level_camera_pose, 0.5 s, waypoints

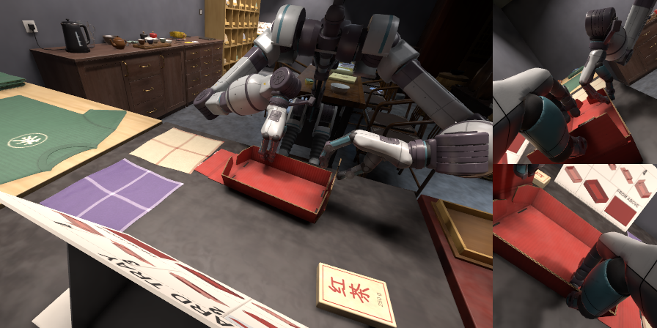R 123 408 658, 0 100 0, -41 0 -91, 0, tips 21 44 152, 28 61 153, 5 61 153. L 276 327 502, -47 86 22, 78 52 -36, 37, tips 21 -29 153, 30 -87 155, 6 -86 155. Base. Camera 1271, 5 56 83, 100 -10 0
R531602414500600500459500409000t500500500i500500500m500500500 L569582375453586522578552464037t500500500i500500500m500500500 B500500500

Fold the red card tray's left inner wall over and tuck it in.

R531603414500600501459501409000t506530488i500483492m502489494 L564582376454586522577552463035t499498500
